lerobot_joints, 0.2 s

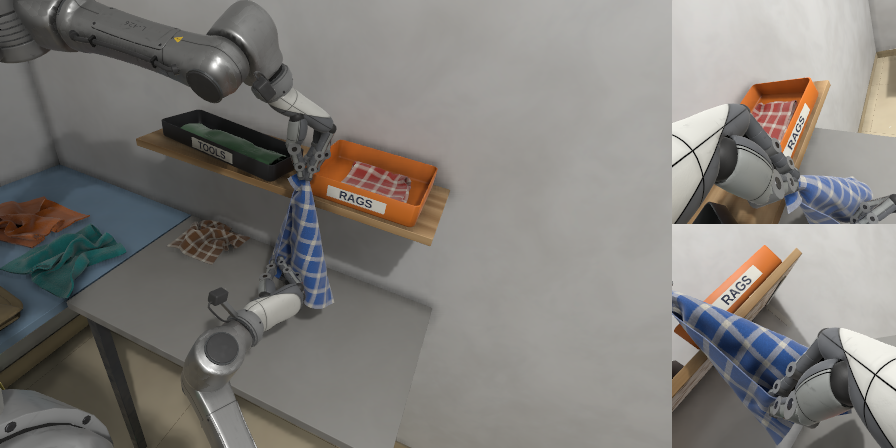R joints 11 22 -49 121 -54 -67 154, 571 -87 240, 84 54 -7, 54 -84 1, 0, tips 17 42 135, 26 53 135, 6 52 136, -11 51 131. L joints 109 39 -79 104 86 -61 53, 611 -109 442, -3 0 -100, -74 67 2, 0, tips 17 -43 134, 24 -51 135, 7 -54 135, -12 -52 131. Torso joints 761. Base. Camera 62 -352 752, 78 25 -57, 38 -91 13
{"right_j1.pos": 10.9, "right_j2.pos": 21.6, "right_j3.pos": -49.0, "right_j4.pos": 121.3, "right_j5.pos": -54.4, "right_j6.pos": -67.3, "right_j7.pos": 154.4, "right_grip.pos": 0, "right_thumb_x.pos": 17.0, "right_thumb_y.pos": 42.1, "right_thumb_z.pos": 135.4, "right_index_x.pos": 26.1, "right_index_y.pos": 52.7, "right_index_z.pos": 135.1, "right_middle_x.pos": 6.0, "right_middle_y.pos": 52.4, "right_middle_z.pos": 136.0, "right_ring_x.pos": -11.4, "right_ring_y.pos": 51.3, "right_ring_z.pos": 131.1, "left_j1.pos": 109.4, "left_j2.pos": 39.2, "left_j3.pos": -78.9, "left_j4.pos": 104.1, "left_j5.pos": 85.9, "left_j6.pos": -60.6, "left_j7.pos": 53.3, "left_grip.pos": 0, "left_thumb_x.pos": 17.3, "left_thumb_y.pos": -43.0, "left_thumb_z.pos": 134.3, "left_index_x.pos": 23.9, "left_index_y.pos": -51.0, "left_index_z.pos": 134.7, "left_middle_x.pos": 7.1, "left_middle_y.pos": -54.2, "left_middle_z.pos": 135.4, "left_ring_x.pos": -11.6, "left_ring_y.pos": -51.8, "left_ring_z.pos": 131.5, "t1.pos": 760.9, "forward.pos": 0.0, "left.pos": 0.0, "turn_left.pos": 0.0}

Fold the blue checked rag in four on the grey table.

{"right_j1.pos": 10.9, "right_j2.pos": 21.6, "right_j3.pos": -49.0, "right_j4.pos": 121.3, "right_j5.pos": -54.4, "right_j6.pos": -67.3, "right_j7.pos": 154.4, "right_grip.pos": 0, "right_thumb_x.pos": 20.0, "right_thumb_y.pos": 69.2, "right_thumb_z.pos": 124.5, "right_index_x.pos": 22.3, "right_index_y.pos": 42.0, "right_index_z.pos": 130.6, "right_middle_x.pos": 5.6, "right_middle_y.pos": 44.4, "right_middle_z.pos": 131.7, "right_ring_x.pos": -11.4, "right_ring_y.pos": 51.9, "right_ring_z.pos": 131.1, "left_j1.pos": 109.5, "left_j2.pos": 39.1, "left_j3.pos": -78.9, "left_j4.pos": 103.8, "left_j5.pos": 86.6, "left_j6.pos": -61.0, "left_j7.pos": 52.9, "left_grip.pos": 1, "left_thumb_x.pos": 19.3, "left_thumb_y.pos": -63.9, "left_thumb_z.pos": 126.2, "left_index_x.pos": 21.3, "left_index_y.pos": -39.5, "left_index_z.pos": 129.9, "left_middle_x.pos": 6.3, "left_middle_y.pos": -47.7, "left_middle_z.pos": 132.0, "left_ring_x.pos": -11.6, "left_ring_y.pos": -52.3, "left_ring_z.pos": 131.4, "t1.pos": 761.0, "forward.pos": 0.0, "left.pos": 0.0, "turn_left.pos": 0.0}
